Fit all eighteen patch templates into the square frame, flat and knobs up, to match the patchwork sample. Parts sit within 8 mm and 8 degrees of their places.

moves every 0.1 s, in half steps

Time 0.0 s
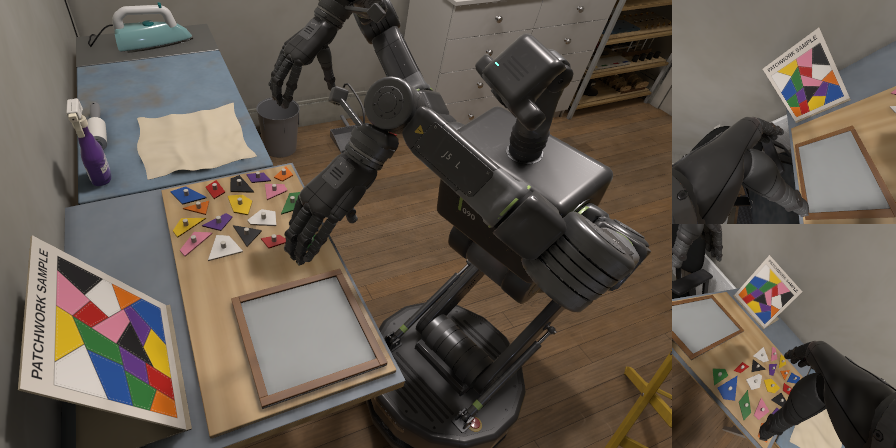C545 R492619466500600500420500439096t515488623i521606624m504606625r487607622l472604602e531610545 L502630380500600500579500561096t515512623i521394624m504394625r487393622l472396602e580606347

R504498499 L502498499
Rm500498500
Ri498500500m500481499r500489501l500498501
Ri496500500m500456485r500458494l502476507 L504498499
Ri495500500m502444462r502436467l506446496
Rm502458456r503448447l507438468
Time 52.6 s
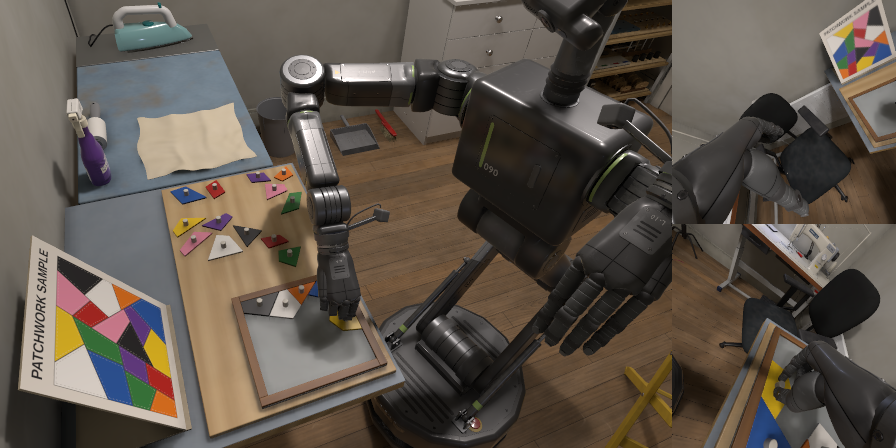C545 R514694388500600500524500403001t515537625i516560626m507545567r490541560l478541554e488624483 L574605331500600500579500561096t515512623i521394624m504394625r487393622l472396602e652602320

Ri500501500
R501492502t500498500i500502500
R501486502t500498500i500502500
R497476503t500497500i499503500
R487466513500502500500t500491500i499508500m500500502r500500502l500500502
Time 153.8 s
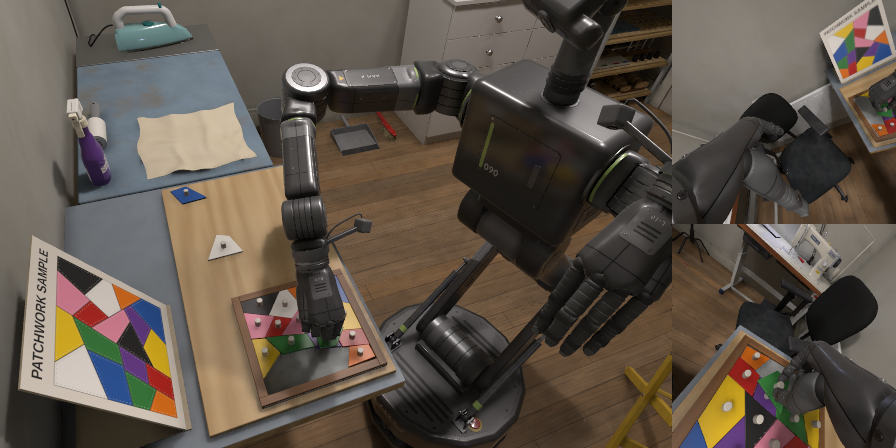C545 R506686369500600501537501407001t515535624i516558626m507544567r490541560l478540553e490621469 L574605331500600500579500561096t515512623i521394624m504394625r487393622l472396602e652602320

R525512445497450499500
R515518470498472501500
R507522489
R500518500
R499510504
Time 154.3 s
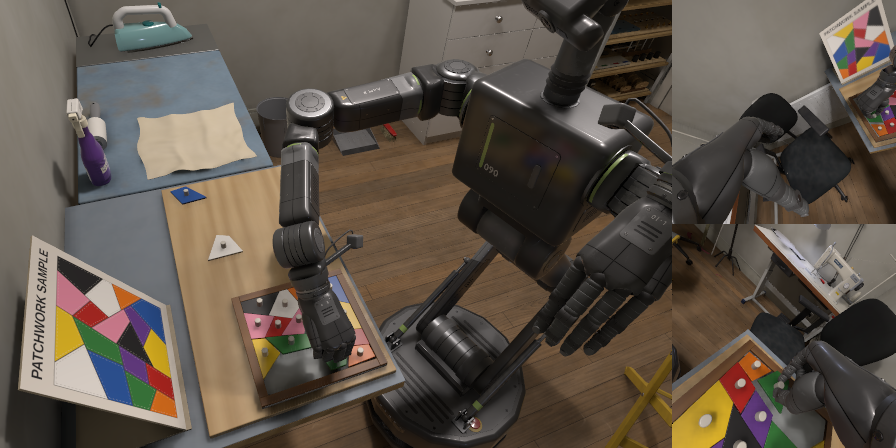C545 R509691363500600500552500415001t515535624i516558626m507544567r490541560l478540553e493629458 L574605331500600500579500561096t515512623i521394624m504394625r487393622l472396602e652602320

hold
hold
hold
hold
R499498503500498500500
R499498504
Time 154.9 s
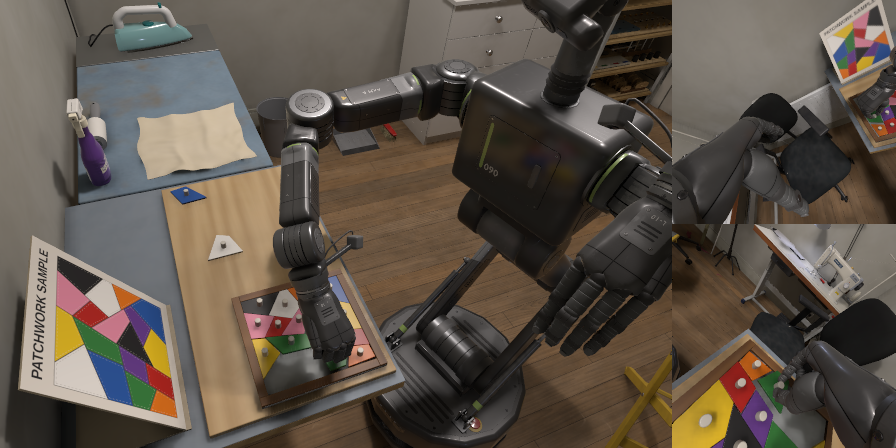C545 R509691363500600500552500415001t515535624i516558626m507544567r490541560l478540553e493630458 L574605331500600500579500561096t515512623i521394624m504394625r487393622l472396602e652602320

R499496504
hold
R499496504
hold
hold
R501504504500502500500
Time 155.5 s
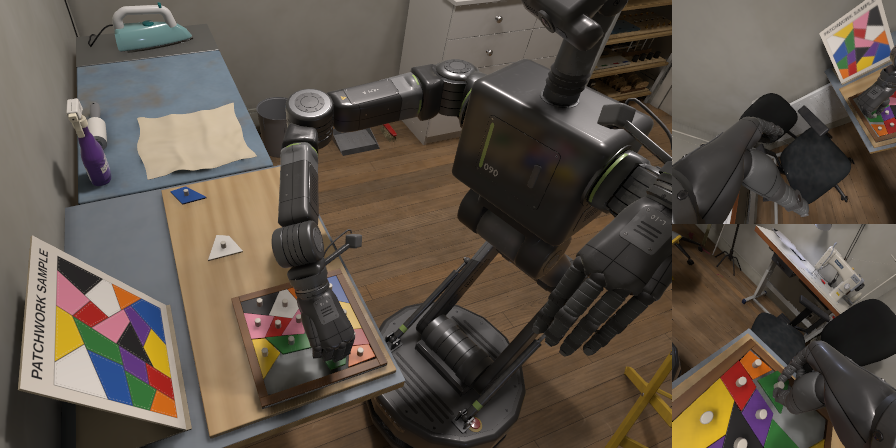C545 R509691363500600500553500415001t515535624i516558626m507544567r490541560l478540553e493630459 L574605331500600500579500561096t515512623i521394624m504394625r487393622l472396602e652602320

R501508504
R501512504500502500500
R501512502
R503510503
R508504506
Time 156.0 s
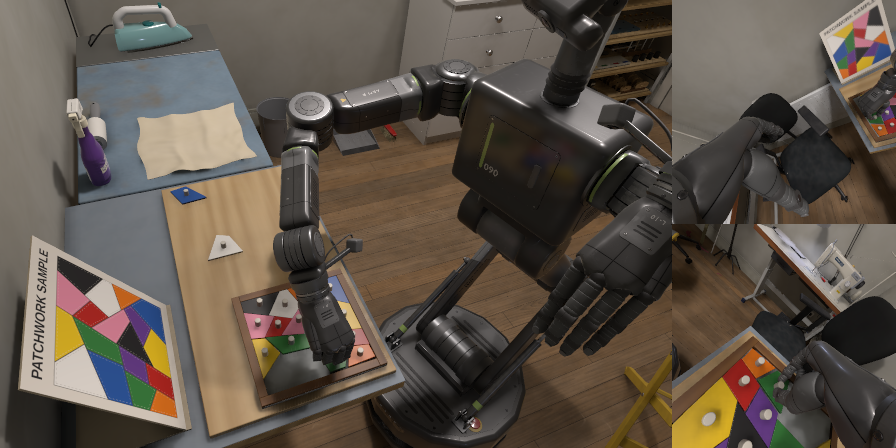C545 R509694364500600500552500415001t515535624i516558626m507544567r490541560l478540553e493631459 L574605331500600500579500561096t515512623i521394624m504394625r487393622l472396602e652602320

R508500506
R504500505
hold
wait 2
R501496502t500503499i500497499
Rt499500500i500499500
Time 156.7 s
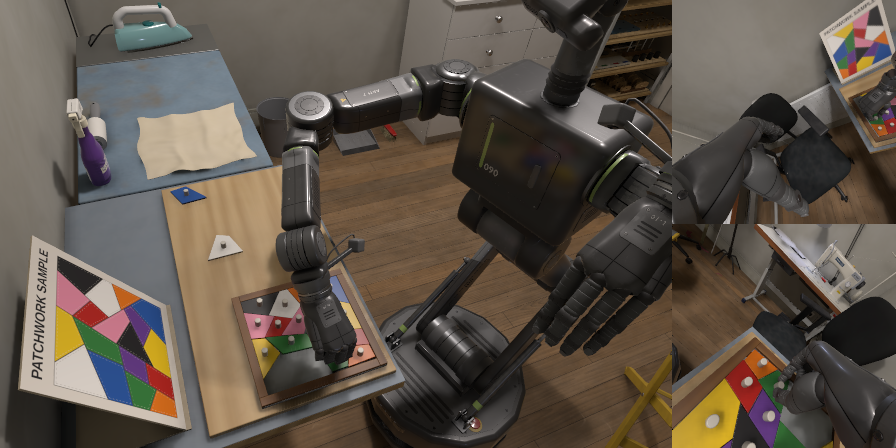C545 R510694364500600500552500415001t515535624i516558626m507544567r490541560l478540553e493631459 L574605331500600500579500561096t515512623i521394624m504394625r487393622l472396602e652602320

R501494502t500499500i500501500
R501492502t500499500i500502500
R501486502t501498500i500503500
R499478504500502500500t500497500i499503500
R491464516500512500500t500492500i499508500m500500502r500500502l500500502e491470518
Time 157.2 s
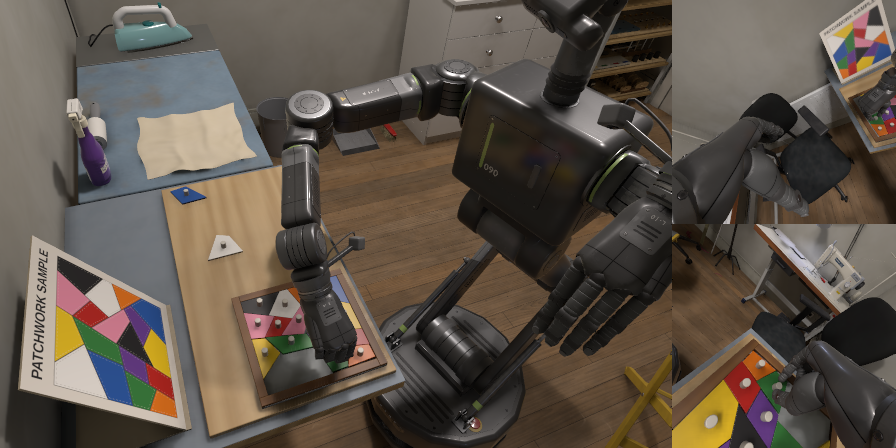C545 R510693364500600500552500415005t515533625i516560626m507544567r490541560l478540553e493630459 L574605331500600500579500561096t515512623i521394624m504394625r487393622l472396602e652602320

R477456531500524500500m500501504r500501503e486456539
R456462555498542501500t500495500r500500504e480448570
R438476578498560501500m499501503l500500502
R425490596500574500500m499500502r500500502
R417494604500582500500m500500502r500500502l500500502
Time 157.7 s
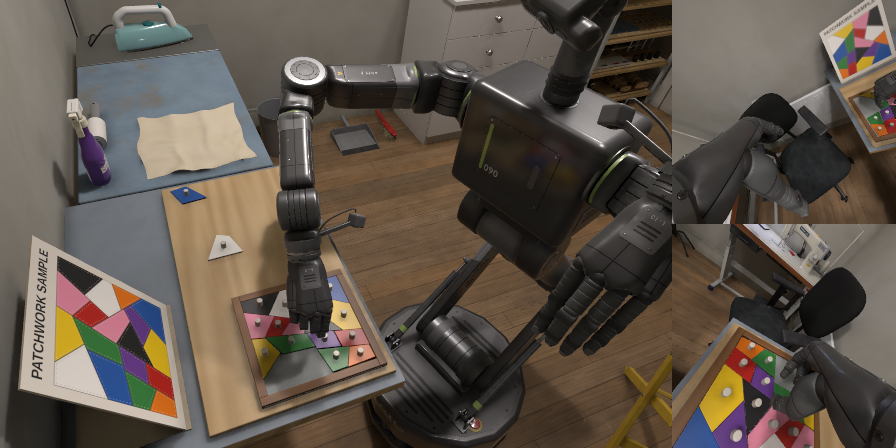C545 R501686375500600500523500403016t515526625i515568626m506545571r490541564l478540556e489619476 L574605331500600500579500561096t515512623i521394624m504394625r487393622l472396602e652602320

R414498608499586498500m500500502
R414498608499586498500l500500502e505474595
R414498608500586500500r500499501
R414498606500588500500m500499501
R412498606500588500500l501499501
